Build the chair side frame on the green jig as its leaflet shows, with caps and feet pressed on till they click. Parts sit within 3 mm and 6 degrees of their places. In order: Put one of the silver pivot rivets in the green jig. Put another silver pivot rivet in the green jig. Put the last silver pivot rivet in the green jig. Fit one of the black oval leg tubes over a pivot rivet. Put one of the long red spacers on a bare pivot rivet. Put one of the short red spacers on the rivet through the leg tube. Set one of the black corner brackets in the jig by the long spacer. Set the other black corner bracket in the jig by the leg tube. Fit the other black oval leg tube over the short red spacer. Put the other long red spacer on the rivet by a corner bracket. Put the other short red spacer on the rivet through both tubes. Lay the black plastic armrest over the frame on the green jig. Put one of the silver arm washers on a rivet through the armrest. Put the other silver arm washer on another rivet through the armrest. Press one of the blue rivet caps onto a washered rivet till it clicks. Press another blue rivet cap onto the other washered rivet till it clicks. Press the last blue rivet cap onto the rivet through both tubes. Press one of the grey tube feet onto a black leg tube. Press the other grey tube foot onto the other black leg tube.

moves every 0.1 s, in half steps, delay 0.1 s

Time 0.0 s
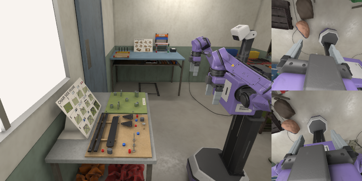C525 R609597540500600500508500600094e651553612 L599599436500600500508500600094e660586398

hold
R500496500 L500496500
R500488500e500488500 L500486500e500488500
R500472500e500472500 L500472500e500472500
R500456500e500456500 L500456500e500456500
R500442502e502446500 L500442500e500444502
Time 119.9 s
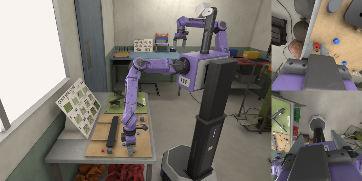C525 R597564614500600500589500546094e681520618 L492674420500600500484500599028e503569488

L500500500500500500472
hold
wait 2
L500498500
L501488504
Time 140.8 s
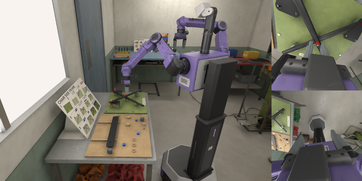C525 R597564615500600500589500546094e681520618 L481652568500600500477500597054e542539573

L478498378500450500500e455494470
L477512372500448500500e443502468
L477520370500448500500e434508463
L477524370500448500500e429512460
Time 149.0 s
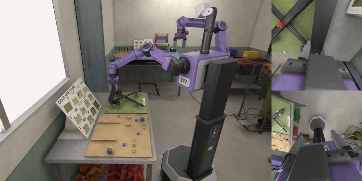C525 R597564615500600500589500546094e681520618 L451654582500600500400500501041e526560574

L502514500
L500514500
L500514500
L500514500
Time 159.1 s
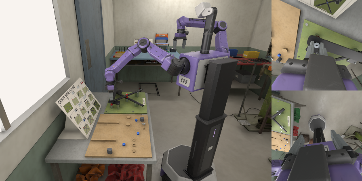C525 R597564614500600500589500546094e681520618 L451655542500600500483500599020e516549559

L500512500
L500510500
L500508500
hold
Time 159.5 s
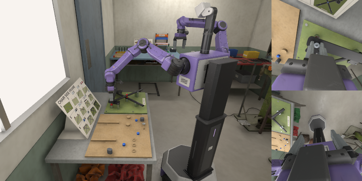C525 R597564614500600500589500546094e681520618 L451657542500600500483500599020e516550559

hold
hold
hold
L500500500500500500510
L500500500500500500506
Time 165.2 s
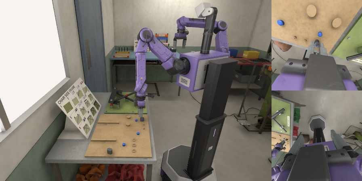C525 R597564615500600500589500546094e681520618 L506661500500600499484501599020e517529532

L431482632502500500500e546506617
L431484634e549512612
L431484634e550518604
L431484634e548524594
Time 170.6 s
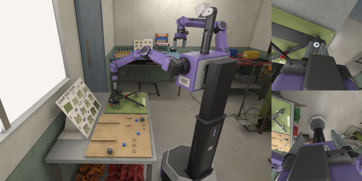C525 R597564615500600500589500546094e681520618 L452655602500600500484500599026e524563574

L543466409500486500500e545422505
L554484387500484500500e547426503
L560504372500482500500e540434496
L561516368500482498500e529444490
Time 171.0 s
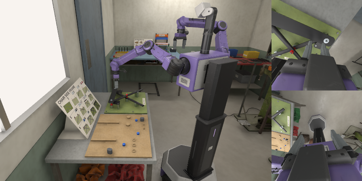C525 R597564615500600500589500546094e681520618 L458650589499600501477499597032e531551574

L563522365500482498500e518452485
L563524367498482498500
L563524367498482500500
L563524367498480500500
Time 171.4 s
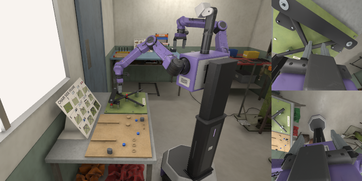C525 R597564614500600500589500546094e681520618 L468653568500600501467499595032e533544571

L563524367498480498500e485470468
L563524367500482498500e479474465
L563524369500482498500
L563526367500482500500
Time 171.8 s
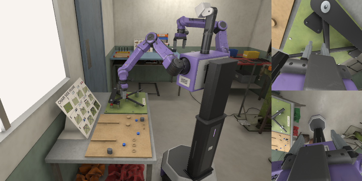C525 R597564614500600500589500546094e681520618 L478657547500600500458500591032e530539566

L563526369498482500500
L563524367498482500500e452486434
L563524369498482498500e449490429
L561524370498482500500e446496421
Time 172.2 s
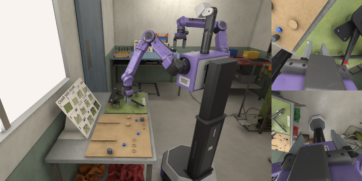C525 R597564614500600500589500546094e681520618 L487661526500600500449499586032e523536555

L560526374500482500500e443500414
L559526378500484500500e444506411
L551524395500486498500e454510420
L542522415498488498500e462514433
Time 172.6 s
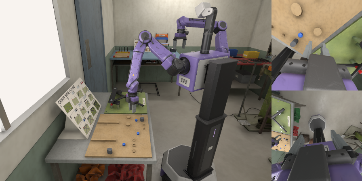C525 R597564614500600500589500546094e681520618 L497665507500600501441499581032e514536541

L530518441e473514452
L520514459498494500500e479512467
L513510476
L506508487
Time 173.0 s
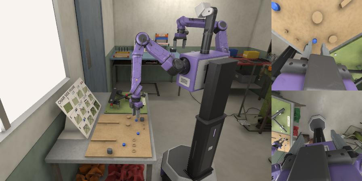C525 R597564614500600500589500546094e681520618 L502667497500600500438500578032e510538534

hold
hold
hold
hold
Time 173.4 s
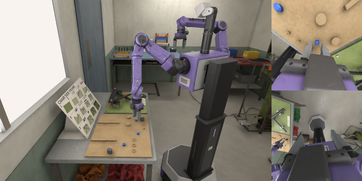C525 R597564615500600500589500546094e681520618 L502668496500600500437500578032e509539534

hold
L500510502500498500500
L501520504
L501530504
L502532502
L500526502
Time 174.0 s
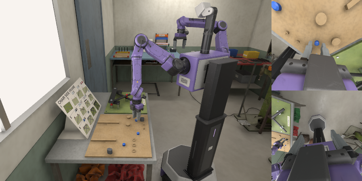C525 R597564614500600500589500546094e681520618 L502671496500600500436500577032e507541531

L500518500
hold
hold
hold
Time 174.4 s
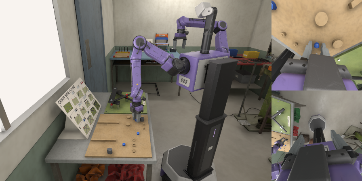C525 R597564614500600500589500546094e681520618 L502674496500600500437500577032e506542530

L500500500500500500468
hold
hold
hold
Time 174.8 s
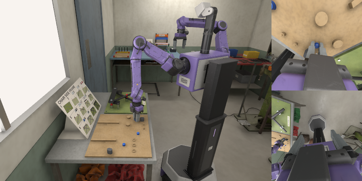C525 R597564614500600500589500546094e681520618 L502674496500600500437500577016e506542530

L500498500
L500488502
L495472505500502500500
L477456522500506500500
L456444541500510500500
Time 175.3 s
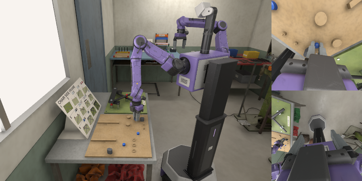C525 R597564614500600500589500546094e681520618 L501671497500600500437500578016e508540532

L431442563500514500500e547476584
L414444577500518500500e548488594
L406450587500518500500e544500591
L400454592500520500500e538508579
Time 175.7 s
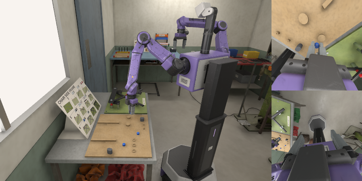C525 R597564615500600500589500546094e681520618 L489662508500600500444500583016e516537546

L398456592500518500500e532512564
L398458592500520500500e524516553
L398458592500520500500e518518542
L400458592500520500500e511520535
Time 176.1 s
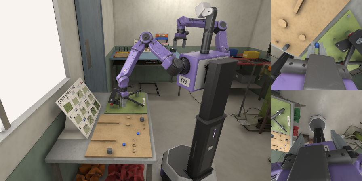C525 R597564614500600500589500546094e681520618 L473655522500600500453500588016e520539556

L402462589502518500500e502524526
L407466585502518500500
L418476575502514500500
L432484561500512500500
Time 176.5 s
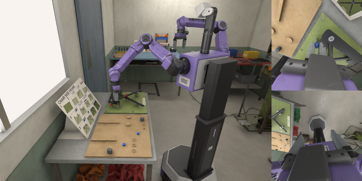C525 R597564615500600500589500546094e681520618 L458650536501600500462500593016e520543559

L450496544500508502500
L466502529500506502500
L482508517500504502500
L491506507
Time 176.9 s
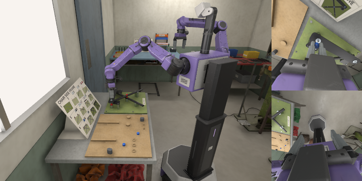C525 R597564615500600500589500546094e681520618 L451650542500600500466500594016e518546559

L496504503500502500500
hold
hold
hold
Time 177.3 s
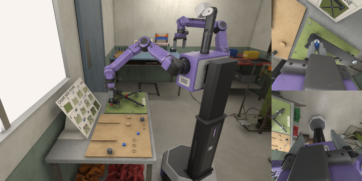C525 R597564614500600500589500546094e681520618 L451650542500600500466500594016e517547559

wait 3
L502508500
L502516500
L502520502
L500522502
L500520502
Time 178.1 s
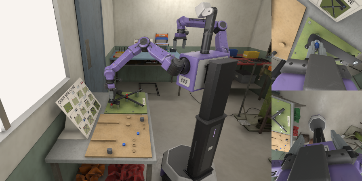C525 R597564614500600500589500546094e681520618 L451652542500600500466500594016e517548559

L500520500
L500520500
L500520500
L500520500
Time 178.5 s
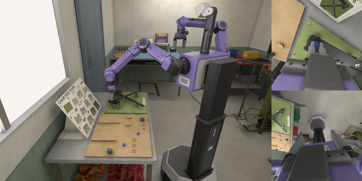C525 R597564614500600500589500546094e681520618 L451656542500600500467500594016e516550559

L502524500
L500524500
hold
hold
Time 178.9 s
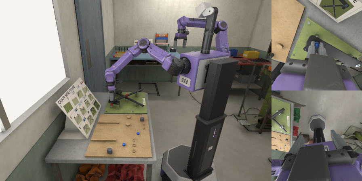C525 R598564614500600500589500546094e681520618 L451656542499600500466500594016e515550559

L500512498e501508504
L500502498502500498514
L500498498
L500498500500500498500
hold
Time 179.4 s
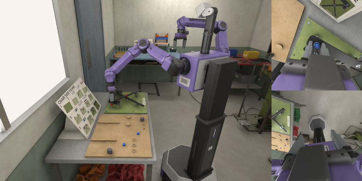C525 R597565615500600500589500546094e681520618 L451656542500600500466500594030e516550559

L504492499
L504482497
L505472493
L520464469500502500500
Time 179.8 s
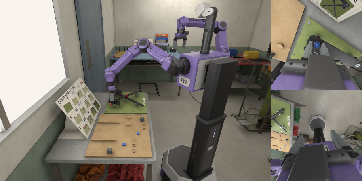C525 R598564615500600500589500546094e681520618 L451655542500600500466500594030e517549560

L539464438500504500500
L561478406500506500500e513454476
L572496388500508500500e503460467
L579516379500508500500e494468460
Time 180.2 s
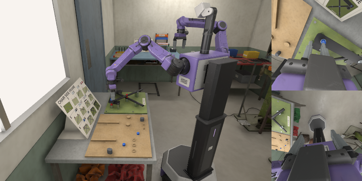C525 R597564615500600500589500546094e681520618 L457650532500600500469500595030e519542556

L579526377500508500500e484474450
L580530375e479478442
L580530375500506498500e474484435
L583530376500506498500e471488427
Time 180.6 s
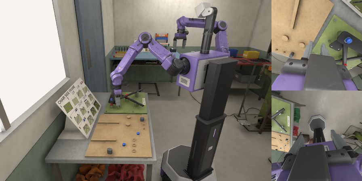C525 R597564615500600500589500546094e681520618 L470653513500600500472499596030e516538547

L583530376500508498500e470492420
L583530376498508500500e471496413
L581530377498508500500e472500407
L581530377498508500500e473506403
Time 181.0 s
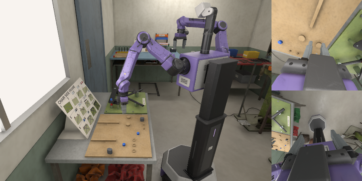C525 R597564614500600500589500546094e681520618 L482658494500600501476499597030e511537534

L581530377500508500500e475512401
L581530379500508500500
L578530383
L566528399498506500500
